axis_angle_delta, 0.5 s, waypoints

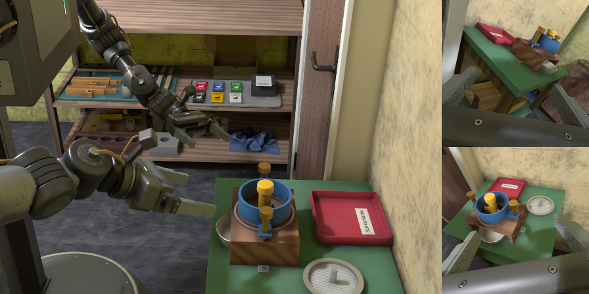R 447 -314 225, 79 38 -48, 47 -88 9, 110. L 443 145 61, 67 -74 -9, -71 -67 22, 110. Camera 525 -1077 793, -3 85 -52, 100 4 0

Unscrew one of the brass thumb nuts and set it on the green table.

right position: 7.7 10.6 2.7; rotation: -0.30 0.83 0.47 24.6
left position: 0.0 0.0 0.0
